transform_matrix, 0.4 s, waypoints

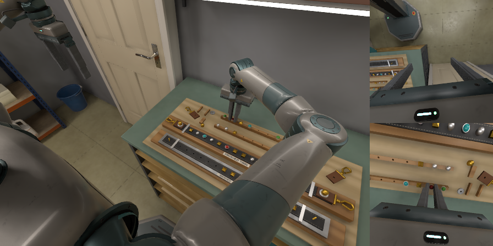R 703 -141 39, 0 0 -100, 7 100 0, 15. L 401 398 333, 0 0 -100, 0 100 0, 128. Base. Camera 118 -285 666, 54 39 -74, 51 -86 -8
right matrix: -0.997 0.074 0.002 0.703 0.074 0.997 0.002 -0.141 -0.002 0.002 -1.000 0.039; gripper: 0.015
left matrix: -1.000 0.002 -0.003 0.401 0.002 1.000 -0.004 0.398 0.003 -0.004 -1.000 0.333; gripper: 0.128
base: 0.000 0.000 0.000

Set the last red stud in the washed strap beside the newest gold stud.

right matrix: -0.997 0.074 0.003 0.703 0.074 0.997 0.003 -0.141 -0.003 0.003 -1.000 0.045; gripper: 0.000
left matrix: -1.000 0.002 -0.003 0.402 0.002 1.000 -0.004 0.398 0.003 -0.004 -1.000 0.333
